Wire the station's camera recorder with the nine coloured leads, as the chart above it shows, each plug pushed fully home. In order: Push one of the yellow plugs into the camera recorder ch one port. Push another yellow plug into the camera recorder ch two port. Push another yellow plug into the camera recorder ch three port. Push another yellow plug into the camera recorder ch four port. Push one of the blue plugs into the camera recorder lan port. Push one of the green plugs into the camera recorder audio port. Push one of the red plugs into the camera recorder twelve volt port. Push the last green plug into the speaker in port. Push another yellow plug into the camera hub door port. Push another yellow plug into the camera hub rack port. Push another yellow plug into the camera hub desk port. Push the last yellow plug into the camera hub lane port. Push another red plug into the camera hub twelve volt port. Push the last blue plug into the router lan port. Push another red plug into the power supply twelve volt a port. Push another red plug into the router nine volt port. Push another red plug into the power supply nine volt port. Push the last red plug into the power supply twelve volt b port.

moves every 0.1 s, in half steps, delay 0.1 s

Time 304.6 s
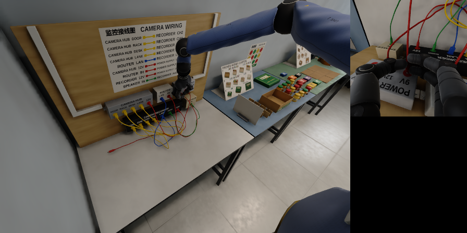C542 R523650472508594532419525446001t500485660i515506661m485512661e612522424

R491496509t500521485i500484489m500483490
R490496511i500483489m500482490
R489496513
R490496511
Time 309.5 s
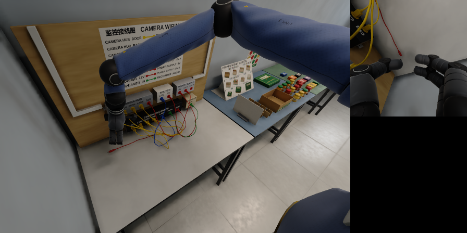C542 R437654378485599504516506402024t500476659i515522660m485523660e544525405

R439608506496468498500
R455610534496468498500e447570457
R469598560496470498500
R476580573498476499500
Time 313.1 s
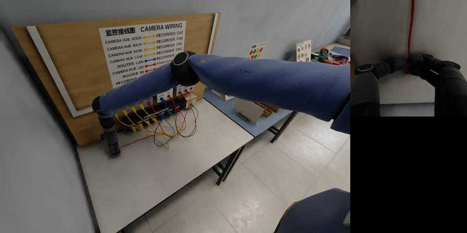C542 R419703393495600491552495415002t500486657i515510659m485511660e516560380

Ri500487493m500485492
Rm500484492
R502498496t500518489i500487493
R502490496
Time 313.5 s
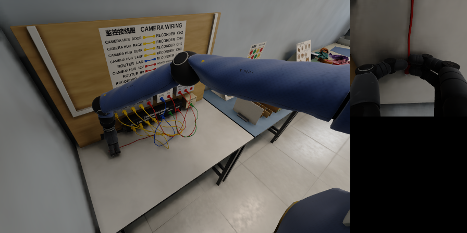C542 R419703393495600491552495415001t500486657i515509658m485511659e517560380

R502480496
R501454498t500517489i500487493
R501436498t500514491i500489495m500487493
R502450496
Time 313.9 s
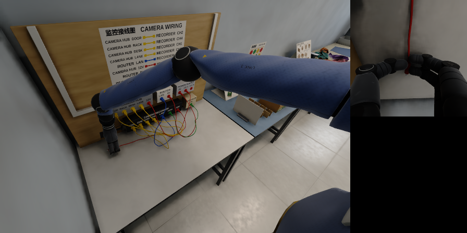C542 R419697393495600492552496415001t500487658i515509659m485511660e518557382

hold
Rt500516490i500488493m500485492
Rt500514492i500490495m500487494
Ri500490494m500487493
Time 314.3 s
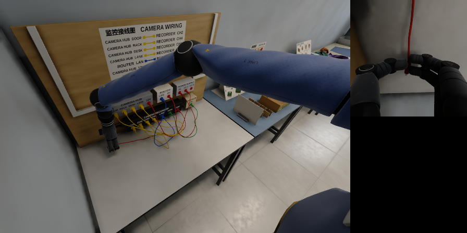C542 R420693393495600491552495415001t500487658i515509659m485511660e519552384

R501496498i500489494
Rt500514491
R501494498
R501496498
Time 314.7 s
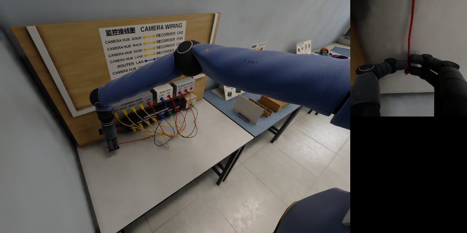C542 R420693393495599491552495415001t500487659i515509660m485511661e519552384

hold
hold
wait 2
R517494475e505494507
R535492450e520484523
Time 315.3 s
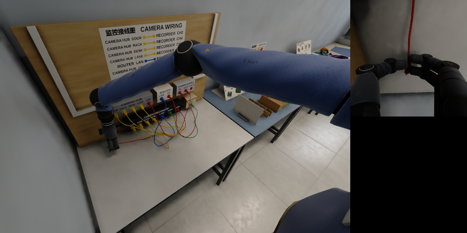C542 R420693393495599491552495415001t500486659i515509660m485511661e519552384

R556490425500502500500
R573488408498504499500
R588488400498510499500t500516490i500488493m500485492
R595486399496516498500t500518488i500486492m500484491e564496546
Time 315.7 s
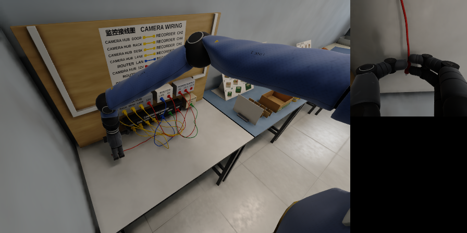C542 R430691380495600492551496414001t500486659i515509660m485511661e528548392

R601486404496522498500t500519487i500485491m500482490e562500543
R606482413495524497500e564502542
R615482422495524497500i500485491e574504544
R622480434495524497500t500520486e581508543
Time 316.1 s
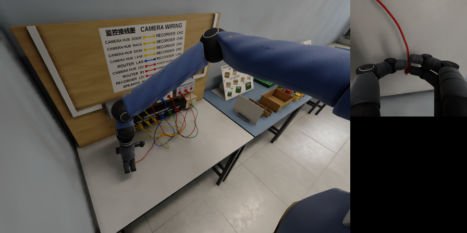C542 R454688358493599491536494407001t500487659i515509660m485511661e542546403

R627478448495524497500e588508542
R631476463495524497500e598498545
R636476481495524497500
R636474498495524497500
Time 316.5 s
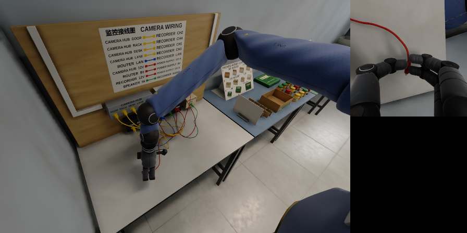C542 R481684349492599490520492402001t500487659i515509660m485511661e561546412

R634470517495524497500
R631470532497524496500e640480536
R624468546497524496500e645470530
R618468559496524498500e661470521
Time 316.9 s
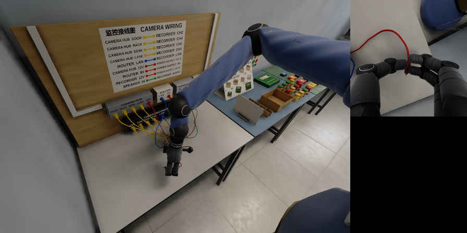C542 R509678354490599490502490401001t500487659i515509660m485511661e588544421

R613468570496524498500e667474511
R603464580496522498500e662470500
R578456597496522498500e646466492
R551448611496524498500
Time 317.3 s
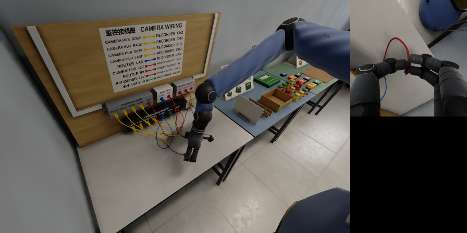C542 R532671369488599489485487402001t500487659i515509660m485511661e622537423

R531444621498524499500
R524446622498524499500
R523450624498524499500
R519452627498524499500t500518488i500486492m500484490e551470487
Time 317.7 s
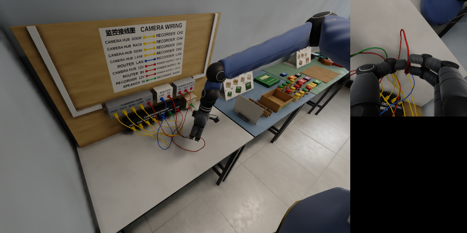C542 R539660395486598488468484406001t500487659i515509660m485511661e645531420

R521456628498524499500t500515490i500489494m500486492e541472489
R518458628500522500500t500516490i500488494e529484490
R519462631500524500500e526488492
R518466630500524500500t500515491i500489494
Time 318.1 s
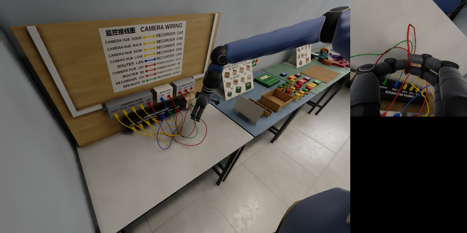C542 R543651423484598489453482414001t500486659i515509660m485511661e655526418

R517472632500524500500t500516490i500488493
R518478630500524500500
R517484632500524500500t500515490i500489493e480500506
R515490631500522500500e471500510
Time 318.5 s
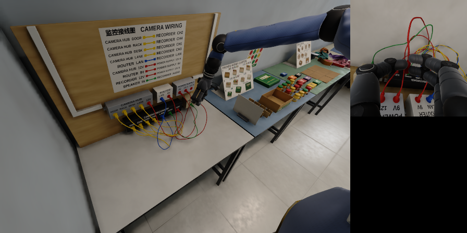C542 R547646451481598490438480424001t500486659i515509660m485511661e656524417

R510500627502520501500e456504512
R507508616502518501500t500517489i500487493m500485492
R501516591t500519487i500486491m500483490
R494516564503504499500t500520486i500484490m500482489
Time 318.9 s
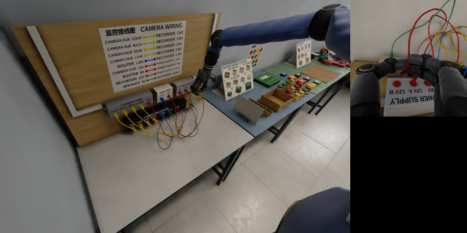C542 R548647478479597491429478433001t500486659i515509660m485511661e648524420

R494510531
hold
R500496496t500517488i500487492m500484491
Rt500515490i500489493m500486492
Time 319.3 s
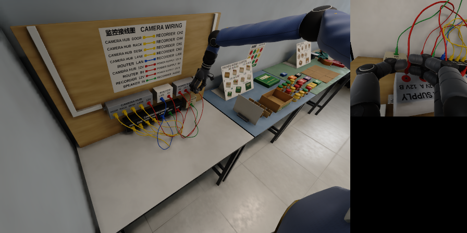C542 R548649484479597492428479434001t500487659i515509660m485511661e642526421

R500498496502500501500
hold
R497498496
R494498499502500501500
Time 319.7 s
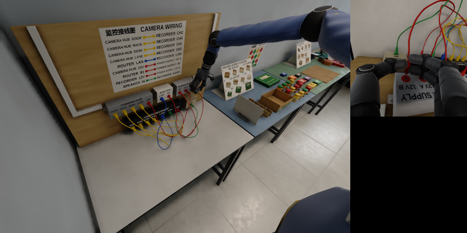C542 R548649484479597493428479434001t500486659i515509660m485511661e643526421

R492498503
R492498503501502503500
R492498503
R493498505502500501500
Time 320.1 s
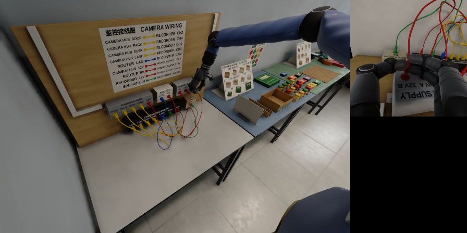C542 R546650485478597493428479434001t500486659i515509660m485511661e642527421

R492496507
R493496505
R493496505
R492496507t500517488i500487492m500485491
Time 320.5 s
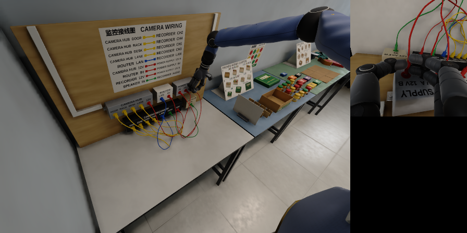C542 R545650487478597494428479434001t500486659i515509660m485511661e640527421

R491496509t500519487i500486491m500483490
R491496509t500520486i500484490m500482489
R489496510
R488494512
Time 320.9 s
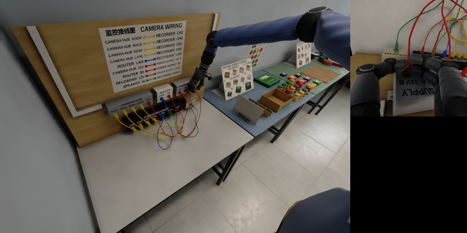C542 R544650488478597494428479434001t500487659i515509660m485511661e638528422

R489496510
R488494512
R487494514
R499498497
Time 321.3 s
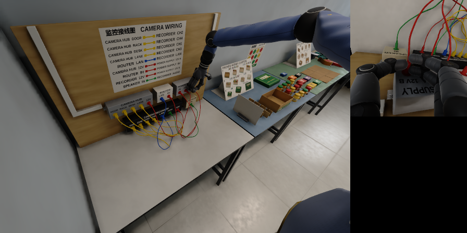C542 R544650488478597494428479434001t500487659i515509660m485511661e637528422

R499496497
hold
hold
hold
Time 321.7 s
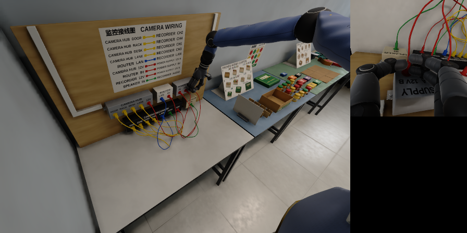C542 R544650488478597494428479434001t500487659i515509660m485511661e638528422

hold
R498494499
R499494497
hold
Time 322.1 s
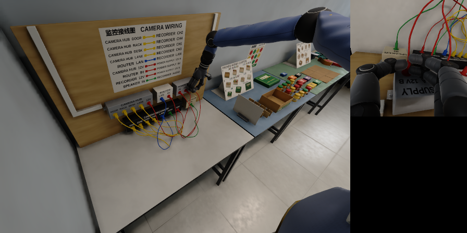C542 R544650488478597494428479434001t500487659i515509660m485511661e638528422

hold
Rt500518488i500487492m500485491
R500494496t500507493i500498496m500496495
Rt500494499i500510499m500508498
Rt500488501i500514500m500513499
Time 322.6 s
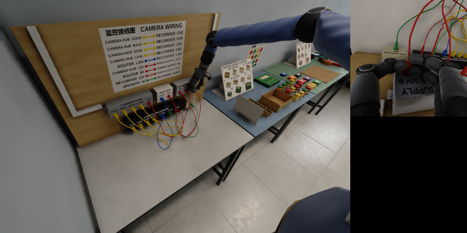C542 R544650488478597494428479434001t500486659i515509660m485511661e639528422

Rt500487502i500514501m500513501
Rt500492500i500508501m500508501
Rt500498499i500502500m500502500
R502494496t500501499
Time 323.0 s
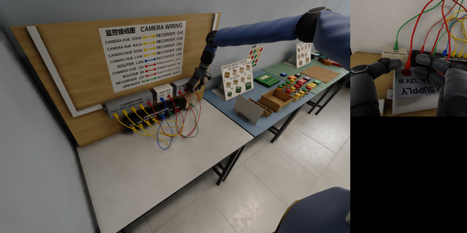C542 R544650488478597494428479434028t500474659i515524660m485524660e639528422

R504482497
R509466495
R520444485501500498500
R533432469504500497500
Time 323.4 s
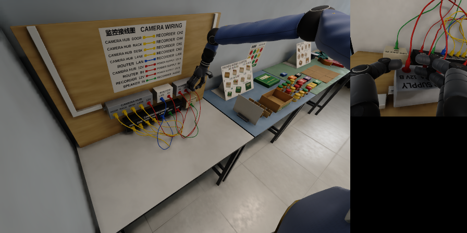C542 R545646488478597494428479434026t500475658i515524660m485524660e640526421

R540434444507502495500
R549448421509502491500e572476479
R550456409510502489500e568480477
R549460406511502487500e567486476
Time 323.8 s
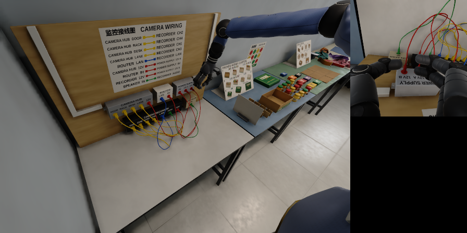C542 R553635478481598499427485433026t500475658i515524660m485524660e655521417

R548462408508502488500e562492477
R545462415508500488500
R540472430505500489500
R530480448503500493500
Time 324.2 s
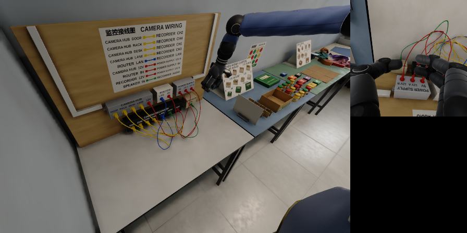C542 R564627460488599507425496434026t500475658i515523660m485524660e670518412

R516490470
hold
hold
hold
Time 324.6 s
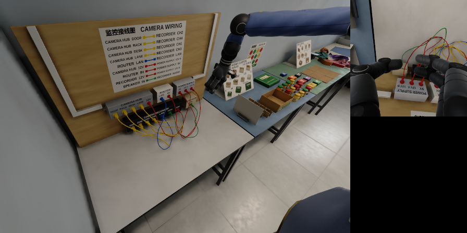C542 R568625453491599509425500434026t500475658i515523660m485524660e674518410

hold
hold
R501496494
R499496493
